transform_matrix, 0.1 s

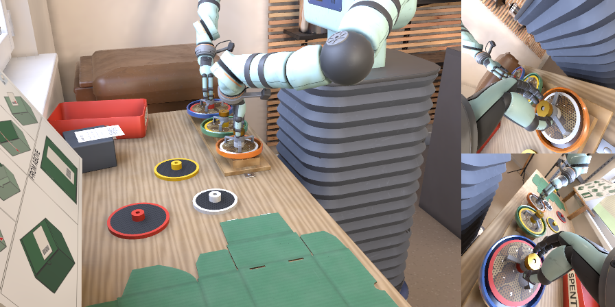R 341 -220 89, 0 -1 -100, 35 94 -1, 37, tips 13 14 104, 20 64 105, 5 64 105. L 345 87 89, 0 -1 -100, 32 95 -1, 37, tips 13 -14 104, 20 -64 105, 5 -64 105. Base. Camera 671 1127 529, -25 -87 -42, -96 29 -2
right matrix: -0.935 0.353 -0.004 0.341 0.353 0.935 -0.006 -0.220 0.002 -0.007 -1.000 0.089; gripper: 0.037; thumb: 0.013 0.014 0.104; index: 0.020 0.064 0.105; middle: 0.005 0.064 0.105
left matrix: -0.948 0.317 0.004 0.345 0.317 0.948 -0.008 0.087 -0.006 -0.007 -1.000 0.089; gripper: 0.037; thumb: 0.013 -0.014 0.104; index: 0.020 -0.064 0.105; middle: 0.005 -0.064 0.105
base: 0.000 0.000 0.000

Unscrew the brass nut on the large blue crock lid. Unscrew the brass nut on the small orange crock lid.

right matrix: -0.877 0.480 0.002 0.341 0.480 0.877 -0.001 -0.220 -0.002 0.000 -1.000 0.089
left matrix: -0.895 0.446 0.001 0.345 0.446 0.895 -0.009 0.087 -0.005 -0.007 -1.000 0.089
